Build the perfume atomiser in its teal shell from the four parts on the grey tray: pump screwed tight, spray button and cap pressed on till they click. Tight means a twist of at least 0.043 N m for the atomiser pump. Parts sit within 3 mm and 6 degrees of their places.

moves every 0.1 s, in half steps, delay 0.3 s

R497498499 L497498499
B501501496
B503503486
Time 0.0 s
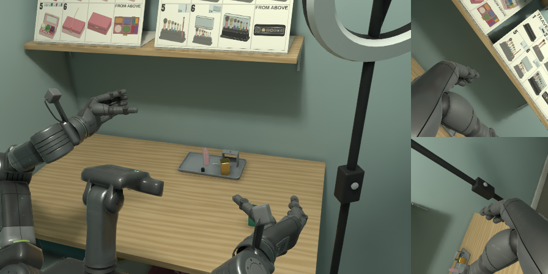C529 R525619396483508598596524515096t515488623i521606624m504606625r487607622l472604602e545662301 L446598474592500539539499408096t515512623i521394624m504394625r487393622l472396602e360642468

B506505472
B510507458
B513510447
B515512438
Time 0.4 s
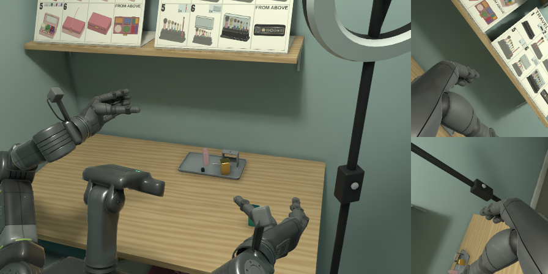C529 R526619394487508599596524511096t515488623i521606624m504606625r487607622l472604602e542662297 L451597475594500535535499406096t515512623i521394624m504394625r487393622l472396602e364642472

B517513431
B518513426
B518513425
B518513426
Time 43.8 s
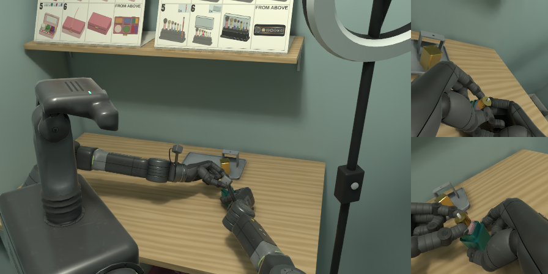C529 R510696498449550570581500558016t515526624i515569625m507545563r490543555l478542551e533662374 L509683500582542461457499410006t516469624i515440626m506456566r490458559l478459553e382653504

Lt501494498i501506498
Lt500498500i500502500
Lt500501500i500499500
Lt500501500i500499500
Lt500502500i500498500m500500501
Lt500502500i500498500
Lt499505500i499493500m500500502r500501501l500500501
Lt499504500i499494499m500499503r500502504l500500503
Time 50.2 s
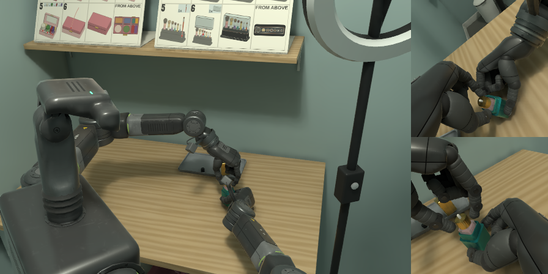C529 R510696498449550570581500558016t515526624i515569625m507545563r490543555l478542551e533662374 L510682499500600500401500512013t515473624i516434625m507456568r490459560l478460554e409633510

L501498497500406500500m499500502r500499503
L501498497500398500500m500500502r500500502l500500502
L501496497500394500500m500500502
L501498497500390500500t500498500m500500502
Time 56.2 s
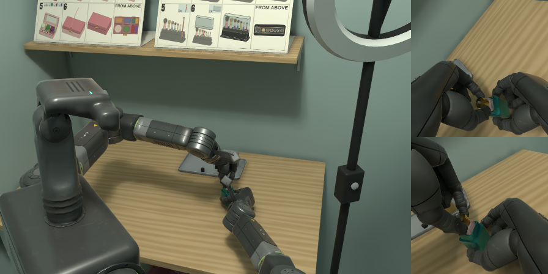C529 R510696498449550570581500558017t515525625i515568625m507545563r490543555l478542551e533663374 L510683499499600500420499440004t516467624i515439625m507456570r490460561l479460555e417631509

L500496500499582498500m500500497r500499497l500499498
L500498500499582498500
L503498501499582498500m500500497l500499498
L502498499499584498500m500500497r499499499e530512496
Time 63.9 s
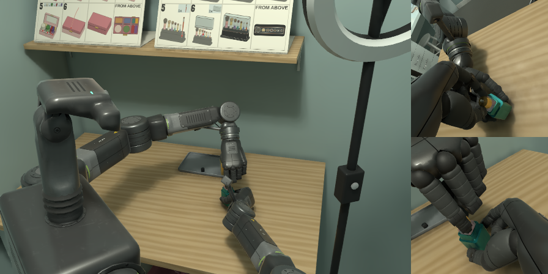C529 R510696498449550570581500559017t515525625i515568625m507545563r490543555l478542551e533663374 L511683499500600500492500600000t508461623i525443625m507455569r490459562l479459555e441635500

Lt492514503i506493501
Lt491515503i505491502
Lt497514503i501491502
Lt506511501i494493501
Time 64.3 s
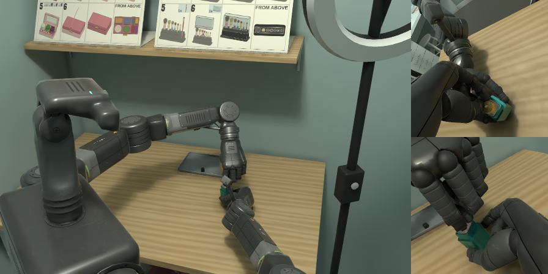C529 R510696499449550570581500559017t515525625i515568625m507545563r490543555l478542551e533663375 L511683499500600500492500600000t508454621i525448623m507455569r490459562l479459556e441635500

Lt511507500i489494500
Lt511505500i490496500
Lt499499500i500501500m500500501
Lt501501500i497500500m499501504r500500502l500500502
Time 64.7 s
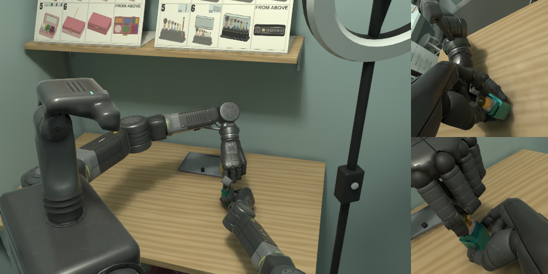C529 R510696498449550570581500559017t515525625i515568625m507545563r490543555l478542551e533663374 L511683499500600500492500600009t509470624i522436625m507455569r490459562l479459556e440635500

Lt501501500m499501504
Lt504504500i497496500m500501503r500500502
Lt502503500i499497500r500500502l500501501
L499494498
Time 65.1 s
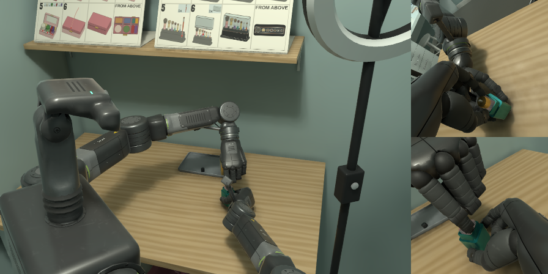C529 R510696498449550570581500559017t515525625i515568625m507545563r490543555l478542551e533663374 L511683499500600500492500600011t513471624i516435625m506456573r490459564l478459557e440635500

L499476498r500501501l500501501
L498458501500498500500
L492456513500490500500
L485464530501478502500l501500501
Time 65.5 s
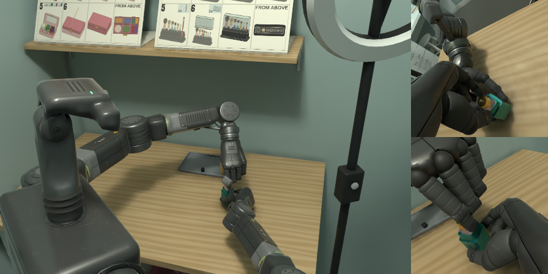C529 R510696498449550570581500559017t515525625i515568625m507545563r490543555l478542551e533663374 L511681499500600500492500600015t515474624i515433625m507456574r490459566l478460558e441634500

L479480543499470504500e475486513
L479492545499464503500e467492515
L479502545499462503500l500501500e465500516
L479506543499460503500e463504517
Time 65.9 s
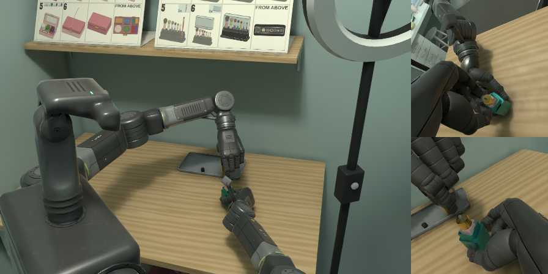C529 R510696498449550570581500559017t515525625i515568625m507545563r490543555l478542551e533663374 L508674505498600500478500598015t515474624i515433625m507456574r490460566l479460559e437631502

L479508543499460504500
L479508545499462503500
L481510544499462503500
L480510542499460503500
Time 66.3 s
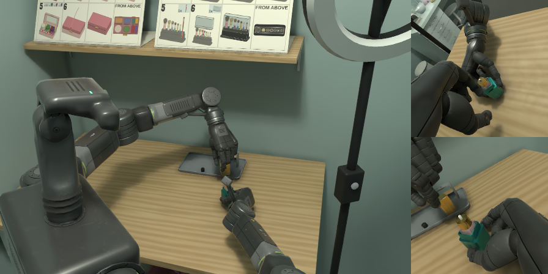C529 R510696498449550570581500559017t515525625i515568625m507545563r490543555l478542551e533662374 L503676516496600497448500585015t515474624i515433625m507456574r490460566l478461559e428631506

L479512543497462503500
L479512543497462503500
L480512541499462503500
L480514541499462503500
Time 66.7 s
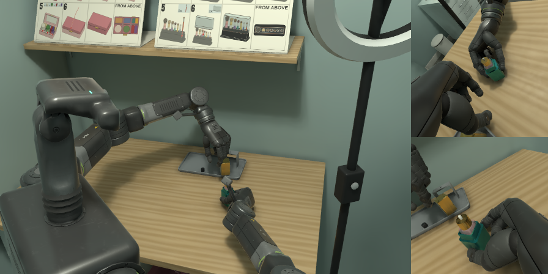C529 R510696498449550570581500559017t515525625i515568625m507545563r490543555l478542551e533662374 L499678525495600494428500570015t515474624i515433625m507456574r490460566l478461559e421633508

L479514543496462501500e472500505
L480514542496462501500
L480514542498460501500
L480518541498460501500
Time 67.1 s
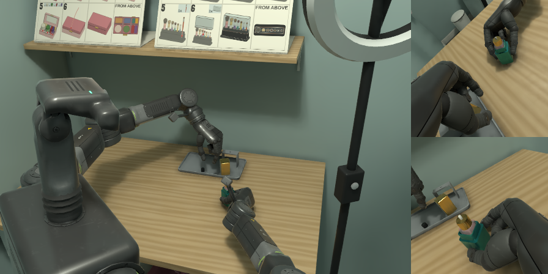C529 R510696498449550570581500559017t515525625i515568625m507545563r490543555l478542551e533662374 L494682535495599490410500544015t515474624i515433625m507456574r490460566l478461559e414634509

L479520539498462501500
L480522536498464501500
L488512521498478501500
hold
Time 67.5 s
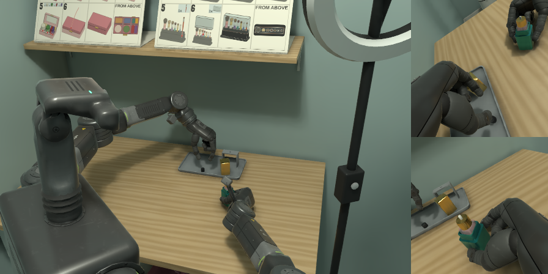C529 R510696498449550570581500559017t514525625i515568625m507545563r490543555l478542551e533662374 L490686543498599487402500519015t515474624i515432625m507456574r490460566l478461559e408635509

hold
L501498496
hold
Rt499521493i503480494
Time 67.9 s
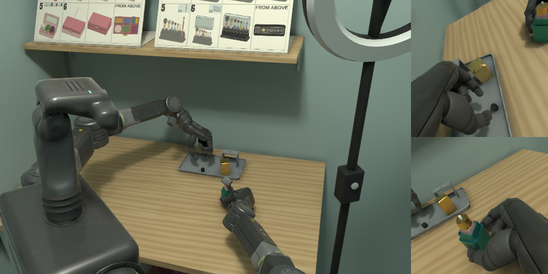C529 R510696498449550570581500559017t515525625i515568625m507545563r490543555l478542551e533662374 L489688546499599486400500509015t515474624i515432625m507456574r490460566l478461559e406636510

L501508496
L502528493
L502540493
L501538496
L500532494t500496500i500504500
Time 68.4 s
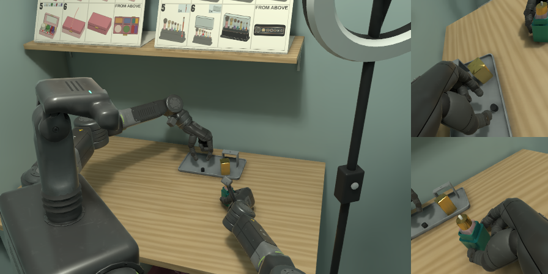C529 R510696498449550570581500559017t514525624i515569625m507545563r490543555l478542551e533663374 L489689546499599486400500510015t515474624i515432625m507456574r490460566l478461559e406637509

L501522496
L499512496t500496500i500504500
Lt500497500i500504500
L499500496t500497500i500504500
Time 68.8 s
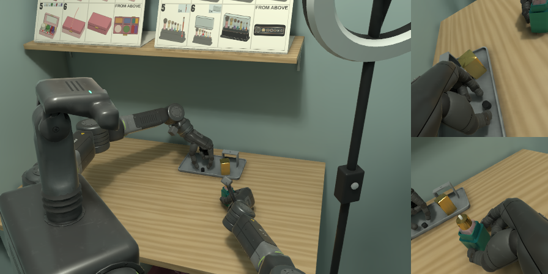C529 R510696498449550570581500558017t514525624i515568625m507545563r490543555l478542551e533663374 L489698545499599486400500510011t515471624i515435625m507456574r490460566l478461559e407641509

L499500498t500497500i501505500
Lt500496500i501505500
Lt500496500i501505500
Lt500499500i500502500
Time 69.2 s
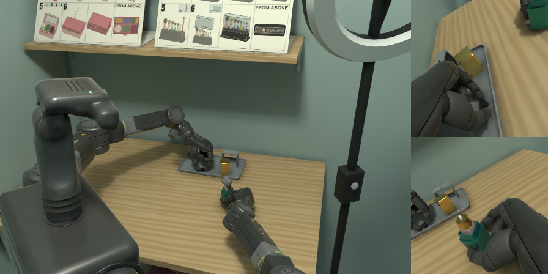C529 R510696498449550570581500558017t514525624i515569625m507545563r490543555l478542551e533663374 L489699545499599486400500510005t515469624i516440625m507456574r490460566l478461559e407641509

Lt500495498i500505498m500500499r500500499
Lt500490497i501509496m500500497r500500497l501499497
L499488496t501488496i502510496
L499466496i502510497m500500497r500500497e497480503
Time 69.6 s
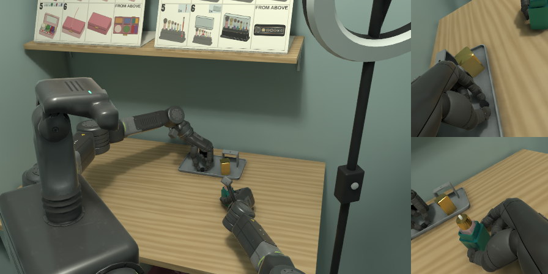C529 R510696498449550570581500558017t514525624i515569625m507545563r490543555l478542551e533663374 L489699545499599486400500510004t515468625i516442626m507456574r490460566l478461559e407641509

L502442493m500500497r500500497l500500498
Rt500522494 L506430485m500500497l500500498
L516432465500502500500t501494498i501508497m500500497r500500497l500499498
L527442436500506500500t501497499i500505498m500500497l500499498
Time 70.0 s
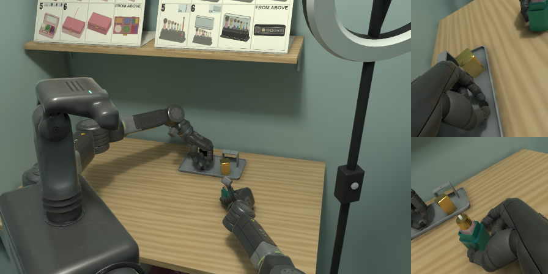C529 R510696498449550570581500559017t514525624i515568625m507545563r490543555l478542551e533662374 L489693545499599486400500510002t515466624i517443626m507456570r490460562l479460556e406638509

L536454414500506500500r500499498
L542464406500506500500t501495499i500504499r500498499e500482500
L542470404500506500500e509482501
L543476403497506499500e517486501
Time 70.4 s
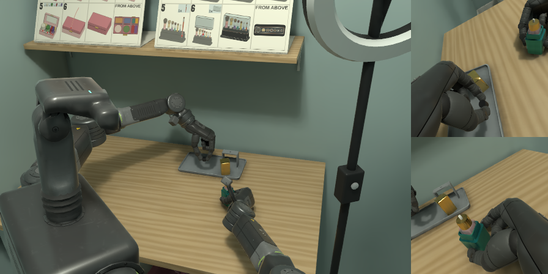C529 R510696498449550570581500559017t515525624i515569625m507545563r490543555l478542551e533663374 L495681533498599486401500513003t515468624i516443625m507456566r490460559l478459553e403633510

L543484403497506499500
L541486408500506500500
L534492419500506500500
L528496434
